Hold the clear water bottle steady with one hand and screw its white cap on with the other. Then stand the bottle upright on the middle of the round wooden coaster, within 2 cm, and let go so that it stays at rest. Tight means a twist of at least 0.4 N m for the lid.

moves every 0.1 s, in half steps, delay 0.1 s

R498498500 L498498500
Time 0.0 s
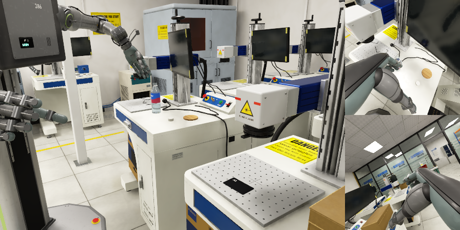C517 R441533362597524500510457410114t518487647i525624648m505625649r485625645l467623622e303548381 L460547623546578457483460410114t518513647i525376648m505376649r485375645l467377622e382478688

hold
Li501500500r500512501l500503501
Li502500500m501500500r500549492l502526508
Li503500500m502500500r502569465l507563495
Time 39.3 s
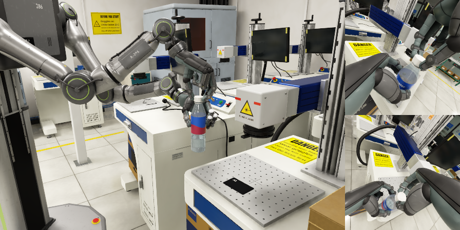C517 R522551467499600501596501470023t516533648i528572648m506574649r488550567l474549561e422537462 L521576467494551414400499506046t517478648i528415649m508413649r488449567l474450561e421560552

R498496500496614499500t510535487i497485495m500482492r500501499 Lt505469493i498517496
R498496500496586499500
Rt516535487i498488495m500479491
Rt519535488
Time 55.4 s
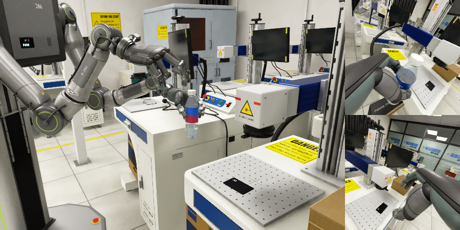C517 R500535439550587502569461439075t517509648i528602649m507602649r489548578l475547571e396561457 L518578503520556420403501476045t520478648i528417649m507415648r488449567l474450561e402573569

L477506640500464500500
R496498499 L477506640500466498500
L477506640500466498500
L479508641500466500500
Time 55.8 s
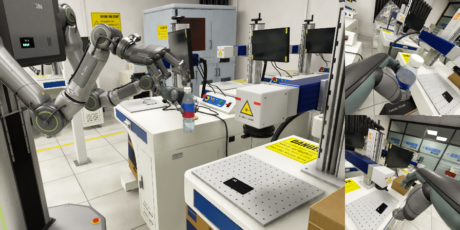C517 R500534439550587502569461439075t517509648i528602649m507602649r489548578l475547571e396561457 L516579526535556425409500458045t518478648i528417649m507414648r488449567l474450561e393577581

L479506641500464500500
L479506639500464500500
L479506639500464500500
L479506639500464500500
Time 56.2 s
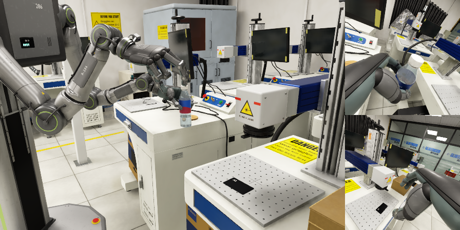C517 R500535439550587502569461439075t517509648i528602649m507602649r489548578l475547571e396561457 L513581551550556434421500439045t517478648i528417649m507414648r488449567l474450561e386578595

L479506639500464498500
L479508641500464498500
L481508639500464498500
L487508639500464500500
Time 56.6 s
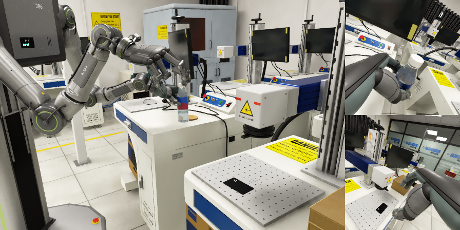C517 R500535439550587502569461439075t517509648i528602649m507602649r489548578l475547571e396561457 L511583574562556445434500425045t517478648i528417649m507414648r488449567l474450561e380576608

L498508639500466500500
L517510635502468500500
L534512631502470500500
L550512616502474500500
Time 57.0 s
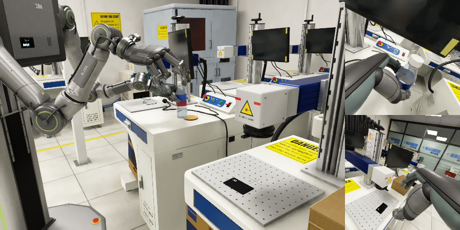C517 R500534439550587502569461439075t517509648i528602649m507602649r489548578l475547571e396561457 L511584597571555457448500414045t517478648i528417649m508414648r488449567l474450561e378572622

L556510599502480500500
L551506575500484500500
L542504552
L524500532
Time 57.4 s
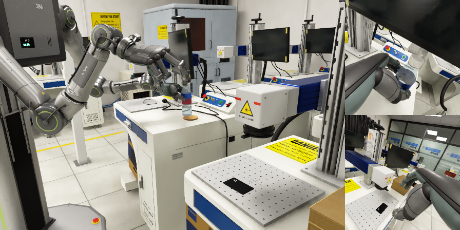C517 R500535439550587502569461439075t517509648i528602649m507602649r489548578l475547571e396561456 L519587614576556466459500409045t517478648i528417649m508414648r488449567l474450561e385567630

L511498515
hold
L500496500502498500500
hold
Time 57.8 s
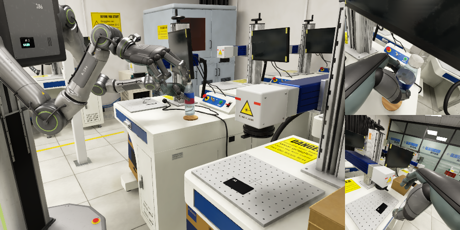C517 R500535439550587502569461439075t517509648i528602649m507602649r489548578l475547571e396561456 L523587618576556467461500408045t517478648i528417649m508414648r488449567l474450561e388566631

hold
hold
L496496499
hold
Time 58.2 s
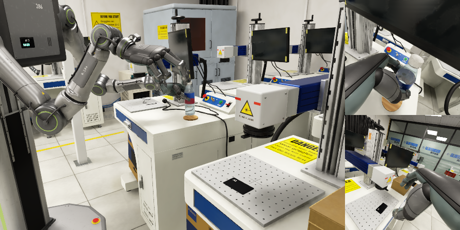C517 R500535439550587502569461439075t517509648i528602649m507602649r489548578l475547571e396561456 L523587618576556468461501408045t517478648i528417649m508414648r488449567l474450561e388566631

Lt504468492i499514496m499514496
R497500497
hold
hold
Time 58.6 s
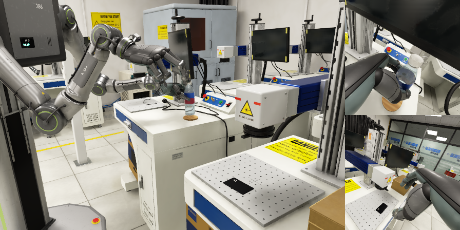C517 R500535439550587502569461439075t517509648i528602649m507602649r489548578l475547571e396561456 L523587618576556468461501408045t518478648i528417649m507414649r488449567l474450561e388566631

L500508498
L505518497500500502500
L505522497
L505520497
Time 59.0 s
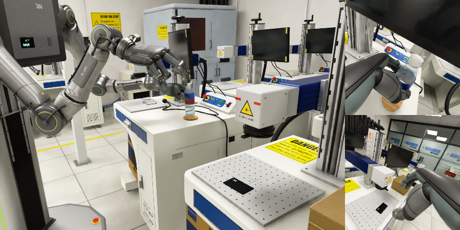C517 R500535439550587502569461439075t517509648i528602649m507602649r489548578l475547571e396562456 L523589618576556468461501408045t518478648i528417649m507414649r488449567l474450561e388566630

L502512498502500502500
hold
hold
R498498500
